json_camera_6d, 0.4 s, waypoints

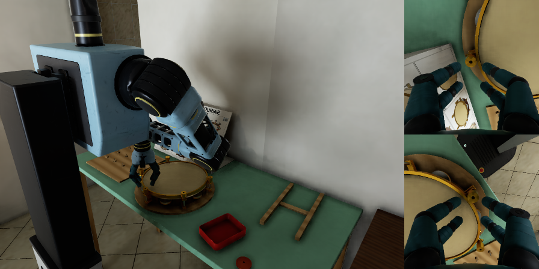R -213 174 1017, 0 92 38, -98 7 -17, 31, tips 19 -24 131, 19 23 131, -19 23 131, -19 -23 131. L -26 90 1219, 0 92 38, -82 22 -53, 31, tips 18 24 131, 19 -24 131, -19 -23 131, -19 23 131. Base. Camera 651, 0 -92 -38
{"right": {"position": [-0.213, 0.174, 1.017], "rotation": [0.181, 0.373, -0.910, -0.983, 0.071, -0.167], "gripper": 0.031, "thumb": [0.019, -0.024, 0.131], "index": [0.019, 0.023, 0.131], "middle": [-0.019, 0.023, 0.131], "ring": [-0.019, -0.023, 0.131]}, "left": {"position": [-0.026, 0.090, 1.219], "rotation": [0.570, 0.314, -0.759, -0.822, 0.218, -0.526], "gripper": 0.031, "thumb": [0.018, 0.024, 0.131], "index": [0.019, -0.024, 0.131], "middle": [-0.019, -0.023, 0.131], "ring": [-0.019, 0.023, 0.131]}, "base": [0.000, 0.000, 0.000]}

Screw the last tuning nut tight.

{"right": {"position": [-0.185, 0.172, 1.008], "rotation": [0.727, 0.260, -0.636, -0.687, 0.277, -0.671], "gripper": 0.031, "thumb": [0.019, -0.024, 0.131], "index": [0.019, 0.024, 0.131], "middle": [-0.019, 0.023, 0.131], "ring": [-0.019, -0.023, 0.131]}, "left": {"position": [-0.045, 0.082, 1.222], "rotation": [0.930, 0.140, -0.340, -0.368, 0.355, -0.859], "gripper": 0.031, "thumb": [0.018, 0.025, 0.131], "index": [0.019, -0.024, 0.131], "middle": [-0.019, -0.023, 0.131], "ring": [-0.019, 0.023, 0.131]}, "base": [0.000, 0.000, 0.000]}
